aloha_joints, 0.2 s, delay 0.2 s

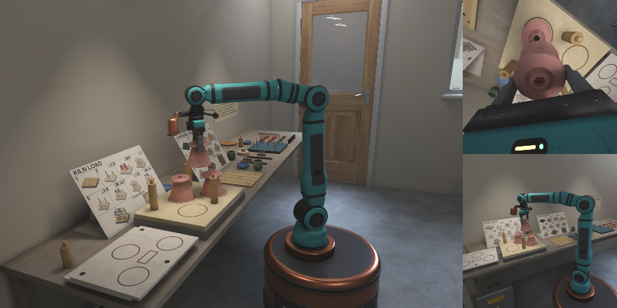R joints -14 -4 94 0 90 -5, 602 131 291, 0 0 -100, -33 94 0, 89. Base. Camera 444 1537 648, 1 -96 -27, -100 0 -3
[-0.239, -0.065, 1.644, -0.003, 1.565, -0.095, 0.81, 0.000, 0.000, 0.000]

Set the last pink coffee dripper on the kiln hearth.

[-0.415, 0.027, 1.589, -0.003, 1.520, 0.073, 0.72, 0.000, 0.000, 0.000]
